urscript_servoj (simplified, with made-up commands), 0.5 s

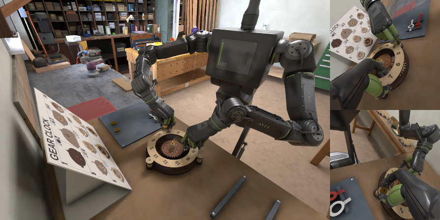R joints 74 39 -87 84 115 -70 -75, 456 -121 910, 0 0 -100, -37 93 0, 17, tips 14 31 124, 24 61 125, 7 65 125, -10 40 59, -21 40 53. L joints 37 27 -45 107 46 -73 1, 466 47 895, 2 -1 -100, -63 78 -2, 26, tips 15 -27 124, 23 -67 125, 6 -68 125, -10 -43 56, -22 -42 51. Torso joints 459. Base. Camera 886 252 1362, -63 -55 -54, -67 75 2
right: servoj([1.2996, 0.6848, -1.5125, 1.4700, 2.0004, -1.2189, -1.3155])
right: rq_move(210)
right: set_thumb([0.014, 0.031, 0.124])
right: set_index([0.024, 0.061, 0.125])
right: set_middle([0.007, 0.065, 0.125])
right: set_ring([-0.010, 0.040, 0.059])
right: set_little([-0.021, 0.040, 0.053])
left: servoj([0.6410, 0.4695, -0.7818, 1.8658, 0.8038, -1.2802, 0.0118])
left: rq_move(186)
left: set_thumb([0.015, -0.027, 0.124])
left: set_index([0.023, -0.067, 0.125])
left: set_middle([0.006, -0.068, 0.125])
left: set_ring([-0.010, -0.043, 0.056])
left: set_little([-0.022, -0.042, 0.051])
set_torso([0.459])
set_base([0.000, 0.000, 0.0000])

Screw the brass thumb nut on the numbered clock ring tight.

right: servoj([1.3381, 0.8812, -1.6402, 1.8496, 1.4966, -0.7407, -0.2261])
right: rq_move(251)
right: set_thumb([0.017, 0.045, 0.120])
right: set_index([0.023, 0.055, 0.123])
right: set_middle([0.006, 0.055, 0.122])
right: set_ring([-0.010, 0.042, 0.056])
right: set_little([-0.022, 0.042, 0.051])
left: servoj([0.6395, 0.4694, -0.7820, 1.8641, 0.8031, -1.2774, 0.0103])
left: rq_move(226)
left: set_thumb([0.017, -0.043, 0.120])
left: set_index([0.023, -0.059, 0.123])
left: set_middle([0.006, -0.060, 0.123])
